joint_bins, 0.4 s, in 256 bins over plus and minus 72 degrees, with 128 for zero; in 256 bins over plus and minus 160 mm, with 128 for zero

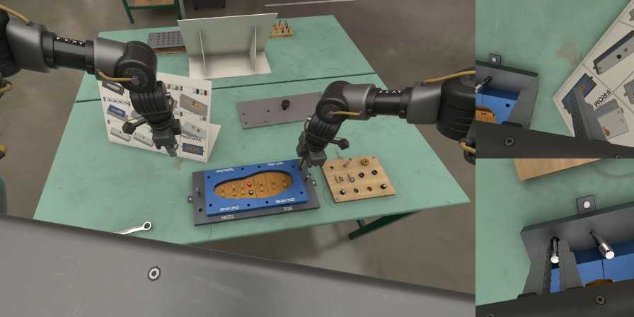R joints 83 17 -117 84 -61 -4 52, 528 -162 861, 0 0 -100, -96 -28 0, 11. L joints 95 38 -117 111 -66 -5 88, 471 276 948, 0 0 -100, 96 29 0, 38. Torso joints 836. Base. Head 9 59. Camera 118 11 1516, 52 8 -85, 15 -99 0

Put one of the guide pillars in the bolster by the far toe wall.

128 128 128 127 128 128 128 52 128 128 128 128 128 128 128 88 128 128 128 128 128 128
